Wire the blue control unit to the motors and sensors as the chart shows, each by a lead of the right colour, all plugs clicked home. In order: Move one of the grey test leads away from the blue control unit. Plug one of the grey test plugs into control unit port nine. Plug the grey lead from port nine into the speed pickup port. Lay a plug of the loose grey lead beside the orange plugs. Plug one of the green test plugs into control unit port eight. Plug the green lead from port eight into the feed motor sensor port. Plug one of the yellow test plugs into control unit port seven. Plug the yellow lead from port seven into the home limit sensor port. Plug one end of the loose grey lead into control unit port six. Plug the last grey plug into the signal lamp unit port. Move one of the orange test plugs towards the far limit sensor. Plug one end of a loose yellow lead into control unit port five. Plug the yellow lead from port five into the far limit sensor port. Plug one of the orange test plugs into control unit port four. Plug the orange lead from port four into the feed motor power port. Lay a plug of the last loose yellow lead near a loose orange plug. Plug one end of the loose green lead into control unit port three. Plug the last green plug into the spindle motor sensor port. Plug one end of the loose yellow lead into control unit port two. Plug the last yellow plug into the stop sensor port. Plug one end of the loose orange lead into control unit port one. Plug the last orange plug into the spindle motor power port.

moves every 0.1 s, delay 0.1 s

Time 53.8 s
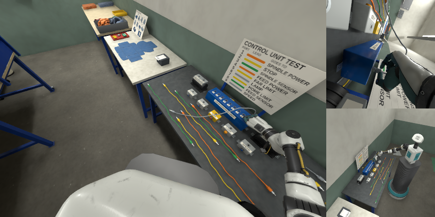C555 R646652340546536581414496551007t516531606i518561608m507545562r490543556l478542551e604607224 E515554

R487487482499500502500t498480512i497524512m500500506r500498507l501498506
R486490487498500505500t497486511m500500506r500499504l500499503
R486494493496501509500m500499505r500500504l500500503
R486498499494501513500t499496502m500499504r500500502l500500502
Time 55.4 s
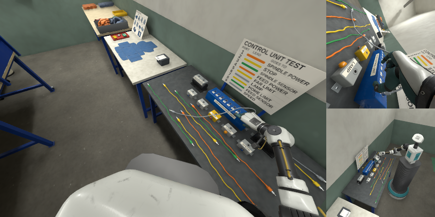C555 R624653337516584551442466574043t515507619i515587620m507543574r490540566l478539560e599612224 E515554

R487502505491510513500
R487502505491510512500
R487502505491511512500
R487502504491512511500
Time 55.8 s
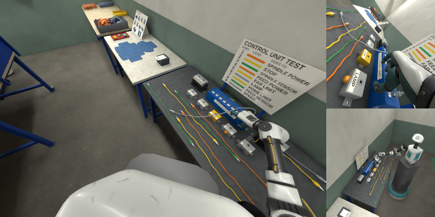C555 R619655339505592538460467585043t515507619i515587620m507543574r490540566l478539560e594616229 E515554

R488502504491512511500
R488502505492512511500
R487503504492513511500
R487503504493514510500
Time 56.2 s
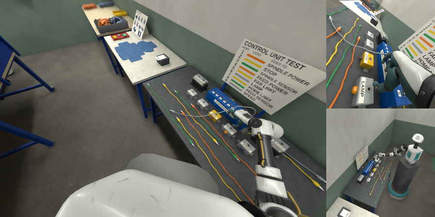C555 R614657341494596526481473594043t515507619i515587620m507543574r490540566l478539560e589619234 E515554

R488502504494514509500
R488502504494515509500
R488503503494515509500
R488503503494515509500
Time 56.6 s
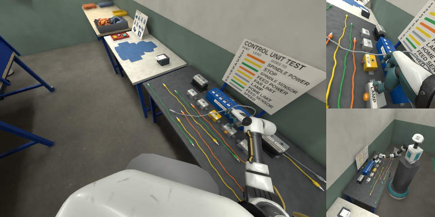C555 R609659342484597519505481598043t515507619i515587620m507543574r490540566l478539560e582622237 E515554

R489503503495516509500
R489502503495516508500
R488503502496516508500
R488503503497516508500
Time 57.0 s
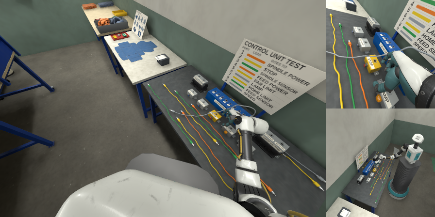C555 R603661344475595516532492595043t515507619i515587620m507543574r490540566l478539560e574625241 E515554

R488503502497517508500
R489502502497517507500
R489503502498516506500t500502498i500495494
R490502502498514506500t501511488i501488487
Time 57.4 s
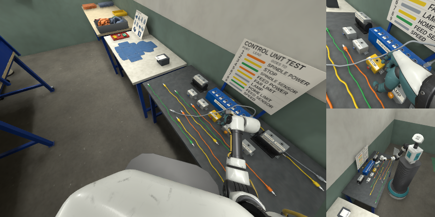C555 R599662345468593520554501584043t515507619i515587620m507543574r490540566l478539560e566628242 E515554

R492501501498512505500t501512488i501489489
R495500501t501509491i502491494
R498500500500502500500t501507497i501494499
Rt501504499i501495500
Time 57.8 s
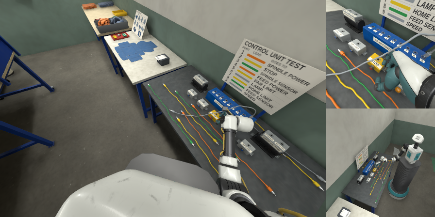C555 R596663346466591523565506576025t516519607i516574608m507543574r490540566l478539560e563628243 E515554

R499498500500500500500i500495500
Ri500497500
R499498500t500503500 B500501502
Rt500503500 B500510510
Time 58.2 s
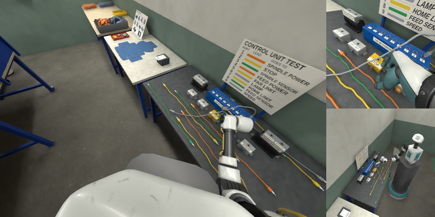C555 R596663346466591523565506576017t517523606i517567608m507543574r490540566l478539560e563628244 E515554

Rt500501499i501497499r500500499 B500524522
Rt500499500i500499500r500500499 B500539534
Rt500502499i500498499 B500550544
Rt500502500i499501500r500500501 B499556549
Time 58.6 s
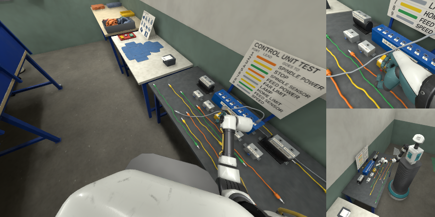C555 R594663346465591523565506576015t517525606i518566607m507543574r490540566l478539560e555628247 E514554

B499556550
B499552546
B499544539
B499530528
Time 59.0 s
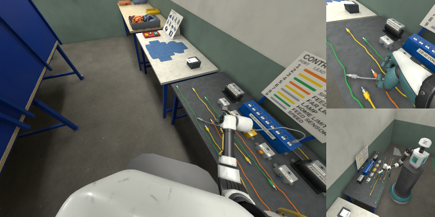C555 R597663345466591523565506576013t517527606i517566607m507543574r490540567l478539560e562628244 E515554

B500514514
hold
hold
hold
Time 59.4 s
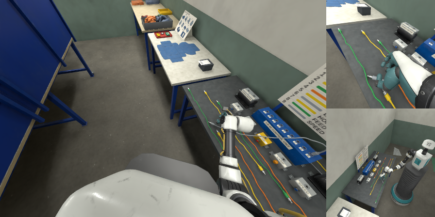C555 R598663345466591523565506576013t517527606i517567607m507543574r490540567l478539560e565628243 E515554

hold
hold
hold
hold
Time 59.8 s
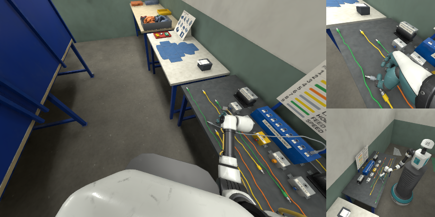C555 R596663346466591523565506576013t517527606i517567607m507543574r490540567l478539560e562628244 E515554

hold
R500499499
E489500
R498498500 E464501
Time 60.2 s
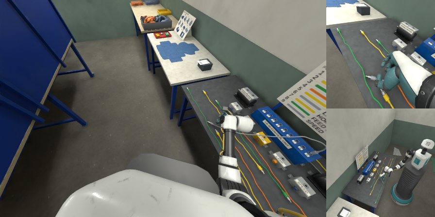C555 R596663346466591523565506576013t517527606i517567607m507543574r490540567l478539560e563628244 E514554

E431501
E398501
E374502
E363502
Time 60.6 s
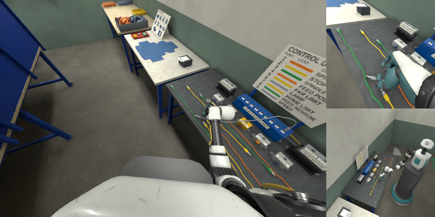C555 R568663365461591514546506589013t517527606i517567607m507543574r490540567l478539560e559628257 E501554

E366502
E386502
E417501
hold
